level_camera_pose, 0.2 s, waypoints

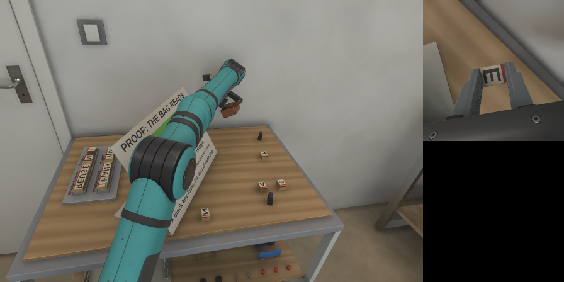R 1 508 965, -42 89 17, 38 0 93, 29. Camera 631, 3 56 83, 100 -5 0
R500627491458589517538500593029

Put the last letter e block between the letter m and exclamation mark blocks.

R479626487459591501504501600020
